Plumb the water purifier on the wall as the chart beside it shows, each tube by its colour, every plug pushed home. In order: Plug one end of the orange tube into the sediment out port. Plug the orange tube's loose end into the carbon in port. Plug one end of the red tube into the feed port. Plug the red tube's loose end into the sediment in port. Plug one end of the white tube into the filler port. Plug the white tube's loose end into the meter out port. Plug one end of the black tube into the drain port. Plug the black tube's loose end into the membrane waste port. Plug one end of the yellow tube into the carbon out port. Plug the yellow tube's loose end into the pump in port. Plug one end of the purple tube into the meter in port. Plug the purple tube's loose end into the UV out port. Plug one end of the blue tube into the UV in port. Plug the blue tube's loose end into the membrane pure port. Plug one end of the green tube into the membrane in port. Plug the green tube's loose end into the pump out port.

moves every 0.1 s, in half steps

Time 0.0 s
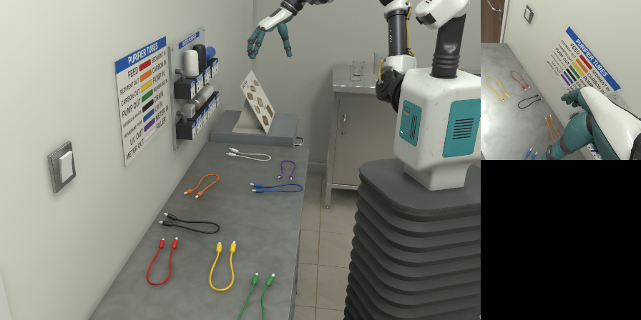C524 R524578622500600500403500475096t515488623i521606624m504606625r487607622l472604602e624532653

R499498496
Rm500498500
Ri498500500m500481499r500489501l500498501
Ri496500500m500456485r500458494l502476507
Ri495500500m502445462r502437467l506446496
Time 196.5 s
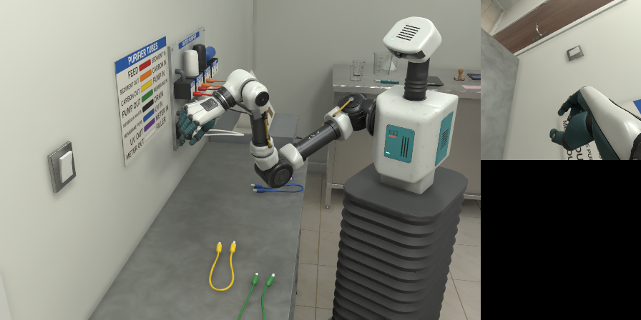C524 R463630562450586511440475424016t515525625i515569626m506543574r490540566l479540559e528663595

R483606494507550471500
R492608492511552472500
R502610492517552475500
R513612491520552478500
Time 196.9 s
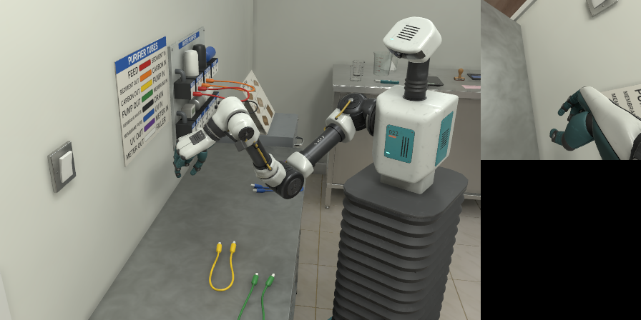C524 R463654561476591533413495451016t515525625i515569626m506543574r490540566l479540559e536668587

R525608490525550484500
R536606488532548489500
R550598484538544495500
R559594478541540500500
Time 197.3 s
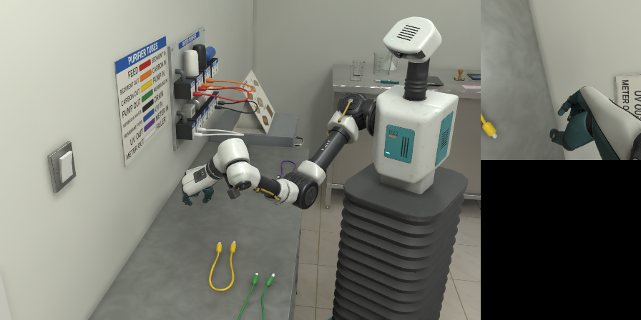C524 R471675560497581558402509483016t515525625i515569626m506543574r490540566l479540559e546673579

R567582474544534507500
R567574472544526513500
R558570475538516514500
R541570484528508511500
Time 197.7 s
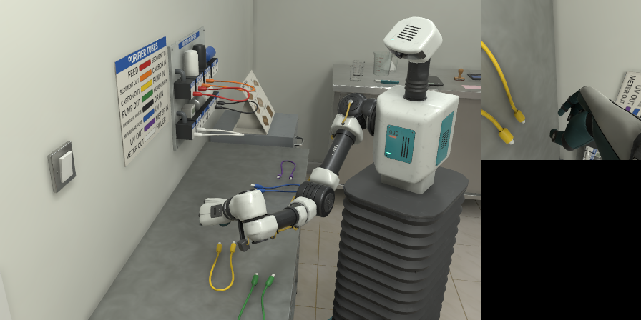C524 R484691555502562578400502501016t515525625i515569626m506543574r490540566l479540559e558677573

R522564493515504508500
R508550502
R503528505
R501508502
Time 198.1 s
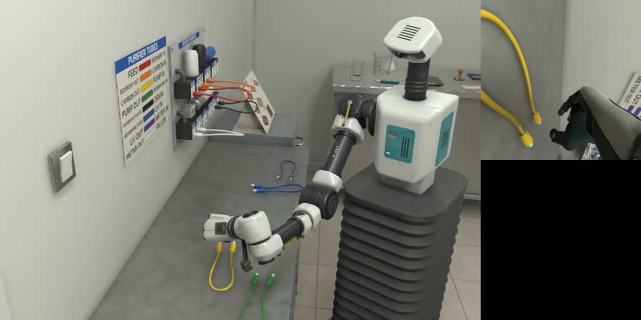C524 R485700555502559581400499502016t515525625i515569626m506543574r490540566l479540559e561680574

hold
hold
R503516505
R501536511502502500500
R503548513502502499500
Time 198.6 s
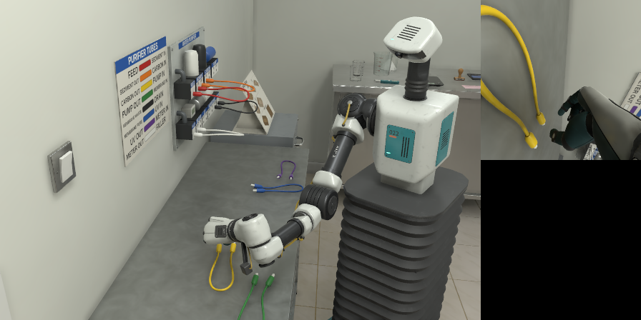C524 R485704556502559581400500503016t515525625i515569626m506543574r490540566l479540559e562681575

R501544511
R502536509
R502526507
R503512503
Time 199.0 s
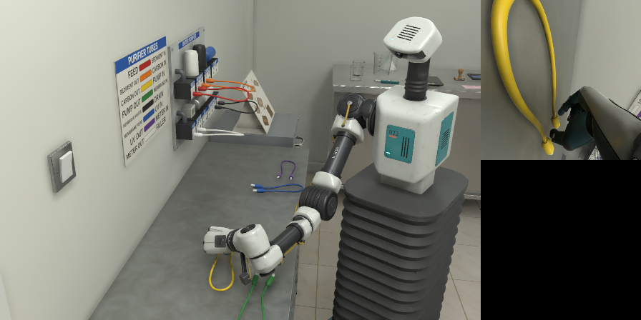C524 R485712558503558581400500503016t515525625i515569626m506543574r490540566l479540559e562682576

hold
hold
Rt500502499i500496499
Rt500502500i500497500
